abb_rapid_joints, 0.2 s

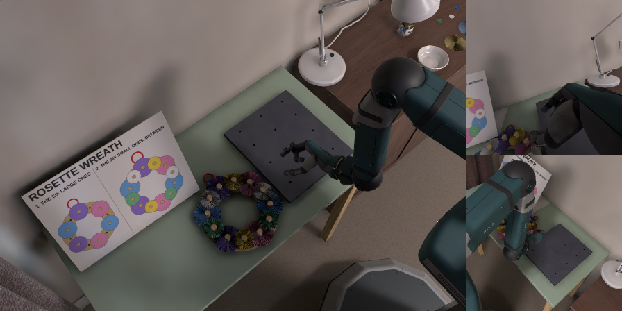R joints -17 72 119 -75 67, 537 185 965, 42 71 -57, 86 -51 1, 26, tips 15 18 124, 15 76 126, 7 43 74. Torso joints 872. Base. Camera 117 671 2132, 40 -28 -87, -59 -81 -1
MoveAbsJ [-17.0,72.0,119.2,-74.5,67.2], vmax, fine, tool0;
g_MoveTo 26.3;
Set_thumb [15.3,18.1,123.9];
Set_index [15.1,75.6,125.5];
Set_middle [6.5,43.2,74.3];
Set_torso [872.4];
Set_base [0.0,0.0,0.0];

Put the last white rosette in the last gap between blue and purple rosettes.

MoveAbsJ [-15.9,72.2,120.4,-76.0,67.2], vmax, fine, tool0;
g_MoveTo 26.5;
Set_thumb [15.4,18.2,124.0];
Set_index [15.1,75.9,125.5];
Set_middle [6.5,43.3,74.4];
Set_base [0.1,0.0,0.0];
